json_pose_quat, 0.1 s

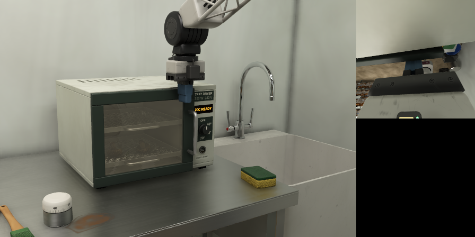R 768 11 1144, 0 0 -100, 1 -100 0, 0. Camera -115 580 1299, 83 -52 -20, -52 -85 1
{"arm": {"position": [0.768, 0.011, 1.144], "rotation": [0.000, 1.000, 0.004, 0.000], "gripper": 0.000}}

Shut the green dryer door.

{"arm": {"position": [0.780, 0.010, 1.144], "rotation": [0.000, 1.000, 0.004, 0.001], "gripper": 0.001}}
